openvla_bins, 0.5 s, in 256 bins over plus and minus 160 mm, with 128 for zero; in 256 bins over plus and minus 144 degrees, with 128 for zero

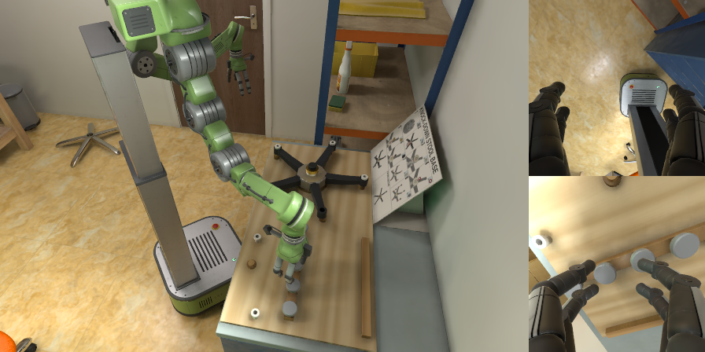R 79 264 988, 2 72 70, 52 -60 61, 52, tips 18 -34 147, 18 34 147, -18 34 146, -18 -34 146. L -124 -439 1648, 2 72 69, 48 60 -64, 126, tips 18 74 147, 18 -74 147, -18 -74 147, -18 74 147. Base. Camera 991, -2 -72 -70

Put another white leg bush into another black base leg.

66 190 82 128 128 128 107 128 128 128 128 128 128 128 128 128 128 128 128 128 128 128 128 128 128 255 128 128 128 128 128 128 128 128 128 128 128 128 128 128 128
